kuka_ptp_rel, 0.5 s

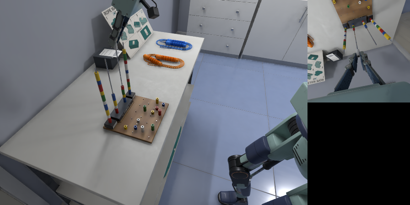R joints 0 35 -27 85 32 36 -27, 684 -209 1106, 48 -11 -87, 24 97 1, 12. Torso joints 420. Camera 482 362 1379, 9 -71 -70, -99 -11 -1

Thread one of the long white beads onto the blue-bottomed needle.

PTP_REL {A1 2.89, A2 4.39, A3 4.63, A4 3.69, A5 4.59, A6 -8.26, A7 -5.25}
GRIP(9.8)
